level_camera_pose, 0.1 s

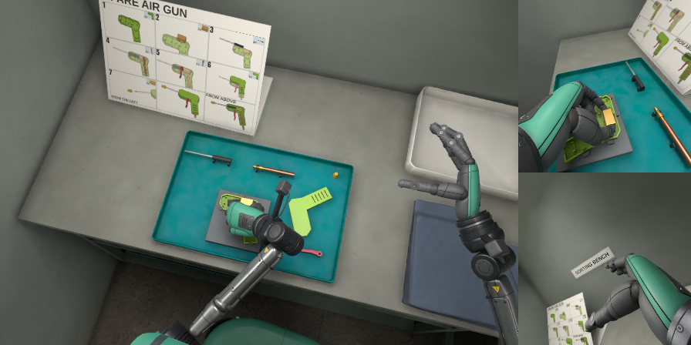R 297 727 319, -82 11 56, 49 -38 78, 96, tips 15 -12 123, 21 106 124, 4 106 125, -13 107 122, -28 104 102. L -36 1029 323, 7 86 50, 99 1 -15, 15, tips 15 -26 124, 15 -67 125, 6 -45 63, -10 -42 56, -22 -42 51. Camera 1087, 0 93 37, 100 0 0
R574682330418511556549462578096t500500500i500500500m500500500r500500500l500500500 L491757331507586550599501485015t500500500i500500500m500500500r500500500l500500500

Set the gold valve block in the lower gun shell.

L491757330507586550599501485000t502481494i503520494
